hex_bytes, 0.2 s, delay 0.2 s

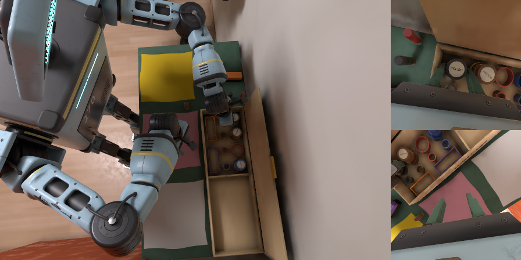R -42 887 187, 24 97 -10, -37 0 -93, 50. L 164 997 329, 42 91 3, 6 0 -100, 48. Base. Camera 1039, 0 96 27, 100 0 0

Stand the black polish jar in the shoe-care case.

8008008008008008008BD81D8007C3800800800900800800800
